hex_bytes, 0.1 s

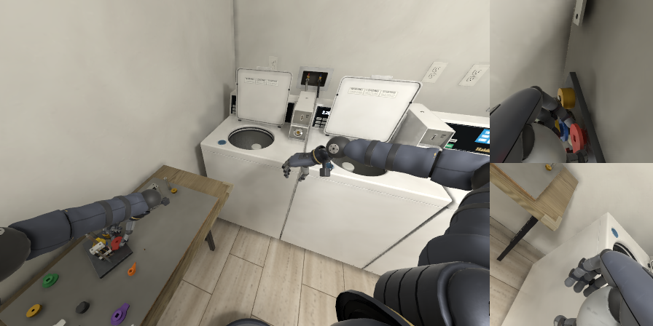R 209 496 493, 3 99 13, -90 -3 44, 39, tips 15 19 125, 21 74 126, 4 74 125, -12 74 122, -28 76 110. L -471 609 275, -28 73 -62, 91 0 -41, 19, tips 15 -23 124, 15 -70 125, 6 -43 69, -10 -40 61, -21 -40 55. Base. Camera 1509, 0 65 76, 100 0 0

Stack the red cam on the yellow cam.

80080080080080080096A8008008008008008008008008008008008008008008007F47FB7E1800800800F53800800800800800800800800800800800800800800800800800800
